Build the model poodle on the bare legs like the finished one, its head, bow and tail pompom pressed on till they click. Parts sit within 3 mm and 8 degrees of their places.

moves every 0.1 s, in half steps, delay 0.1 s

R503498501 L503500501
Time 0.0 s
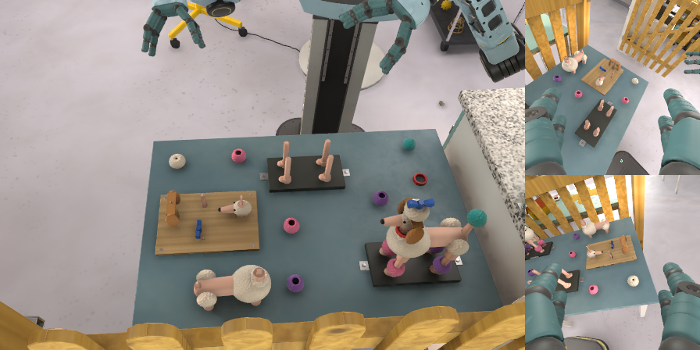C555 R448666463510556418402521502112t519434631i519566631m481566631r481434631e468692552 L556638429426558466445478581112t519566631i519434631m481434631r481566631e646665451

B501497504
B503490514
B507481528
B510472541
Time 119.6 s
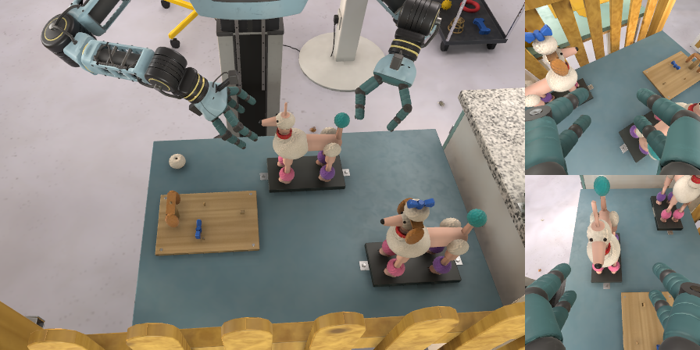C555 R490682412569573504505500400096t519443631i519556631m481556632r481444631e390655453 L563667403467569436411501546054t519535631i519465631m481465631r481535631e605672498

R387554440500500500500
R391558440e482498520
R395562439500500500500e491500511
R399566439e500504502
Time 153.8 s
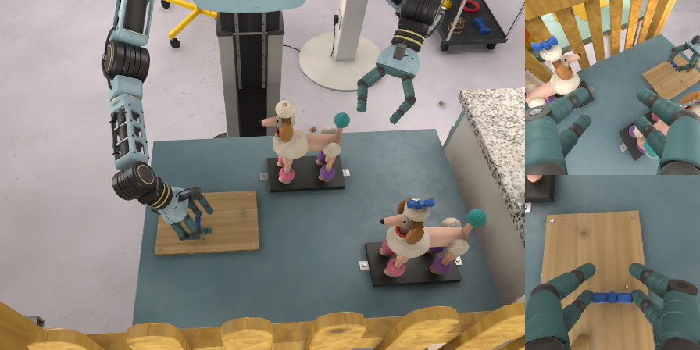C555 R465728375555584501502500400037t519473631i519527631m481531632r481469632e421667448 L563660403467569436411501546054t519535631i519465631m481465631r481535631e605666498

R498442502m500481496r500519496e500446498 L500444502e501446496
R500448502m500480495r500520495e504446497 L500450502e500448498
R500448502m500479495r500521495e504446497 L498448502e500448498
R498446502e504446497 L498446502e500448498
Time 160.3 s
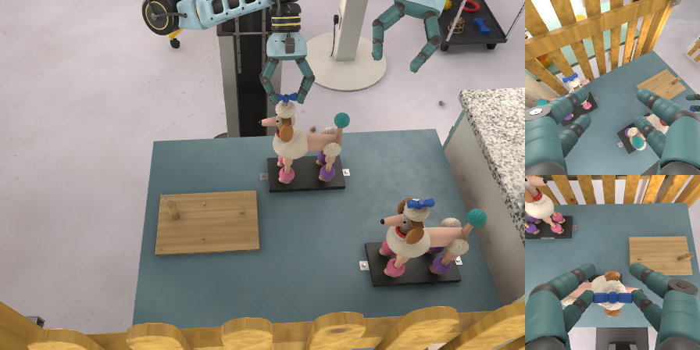C555 R516664417504584446400501494037t519473631i519527631m481530632r481470632e447647469 L564626403467569436411501546054t519535631i519465631m481465631r481535631e605630498

R498512502
R498512502
R496510503
R496506503
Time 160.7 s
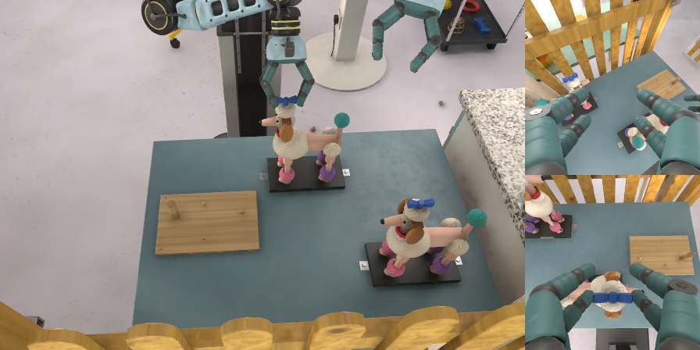C555 R516666417504584446400501494037t519473631i519527631m481530632r481470632e446648470 L564626403467569436411501546054t519535631i519465631m481465631r481535631e605630498

hold
hold
R498500502
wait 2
R498502502
R498506502
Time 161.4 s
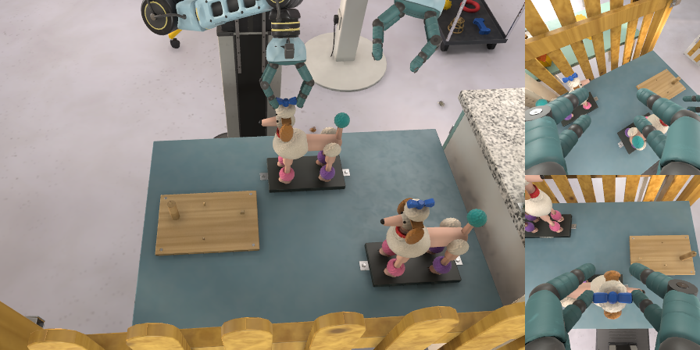C555 R516667417504584446400501494037t519473631i519527631m481530632r481470632e446648470 L564626403467569436411501546054t519535631i519465631m481465631r481535631e605630498

R498508502
hold
hold
R496508501
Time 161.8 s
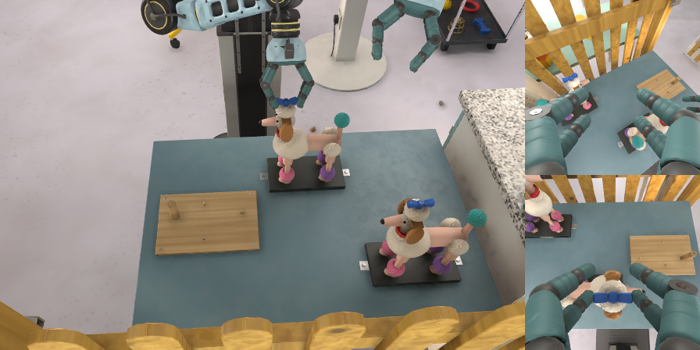C555 R516667417504584445400501494037t519473631i519527631m481531632r481470632e446648470 L563626404467569436411501546054t519535631i519465631m481465631r481535631e605630498

R496510501
R496512503
hold
hold
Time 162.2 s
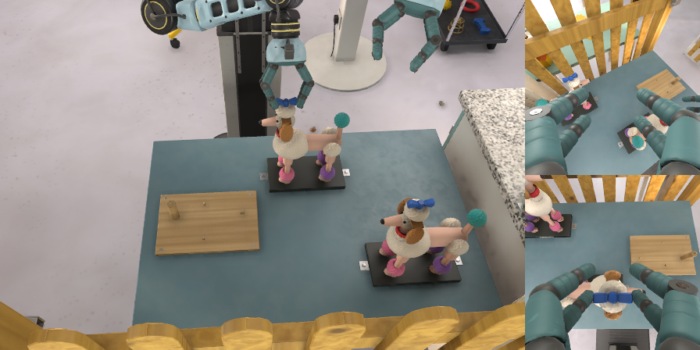C555 R516667417504584445400501494037t519473631i519527631m481531632r481470632e446648471 L563626404467569436411501546054t519535631i519465631m481465631r481535631e605630498

R498512500
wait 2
R496512501m500458482
R496510501
R496506501
R496502501
R496500501
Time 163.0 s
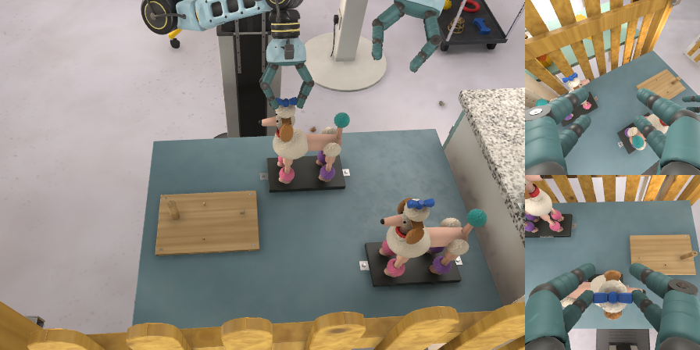C555 R516667417504584446400501494037t519473631i519527631m481531632r481470632e446648471 L563626403467569436411501546054t519535631i519465631m481465631r481535631e605630498

R498498500t500487500i500513500m500469489r500530489
Rt500485500i500515500m500473491r500526491
Rt500487500m500475492r500524492
Rm500477492r500523492
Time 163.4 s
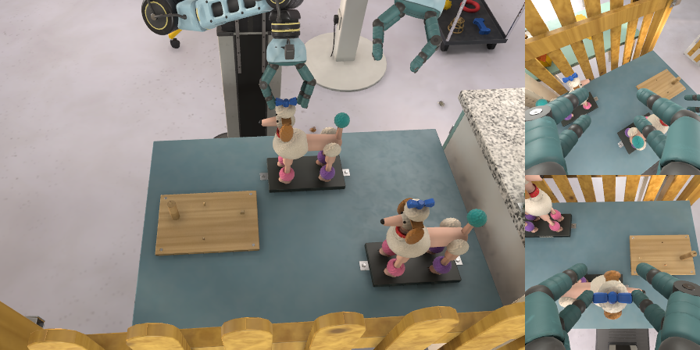C555 R516667417504584446400501494060t519462631i519537631m481531632r481469631e446648470 L564626403467569436411501546054t519535631i519465631m481465631r481535631e605630498

Rm500479493r500521493
Rm500481494r500519494
Rm500483495r500517495
Rm500485496r500515496
Rm500487496r500513496
Rm500489497r500511497
Rm500491498r500509498
Rm500493499r500507499
Rm500495499r500505499
Rm500497499r500504499
Rm500499500r500502500
Rm500501500r500500501
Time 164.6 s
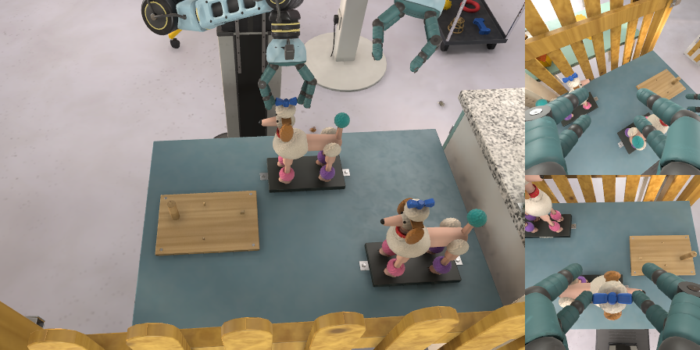C555 R516667416504584445400501494067t519458631i519541631m481532630r481468630e446648471 L563626403467569436411501546054t519535631i519465631m481465631r481535631e605630498

Rm500503500r500498500
Rm500504500r500497500
Rm500506501r500495500
Rm500507501r500493501
Rm500506501r500493501
Rm500504500r500495500
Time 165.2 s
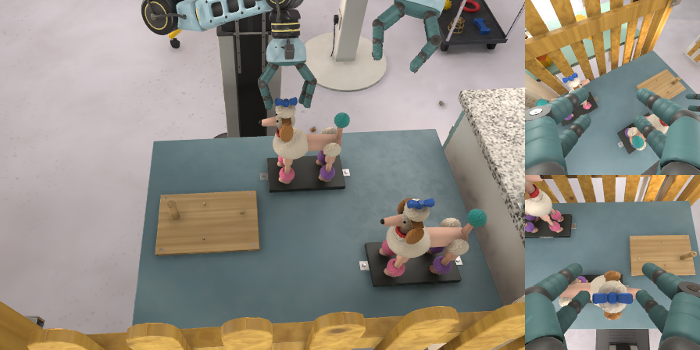C555 R516667416504584446400501494067t519458631i519541631m481538631r481463631e446648471 L563626403467569436411501546054t519535631i519465631m481465631r481535631e605630498

hold
hold
R496476503498500498500
R492454503494500499500
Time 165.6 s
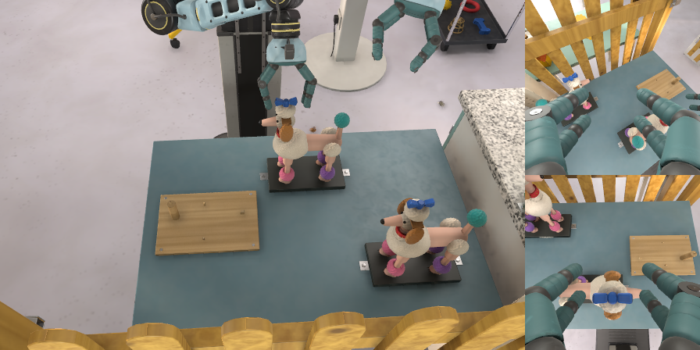C555 R516667416504584446400501494067t519458631i519541631m481542631r481458631e446648471 L563626403467569436411501546054t519535631i519465631m481465631r481535631e605630498

R478434499484500498500e494500499
R459430493476500499500e478506503
R436440486472500500500
R417454481472500500500
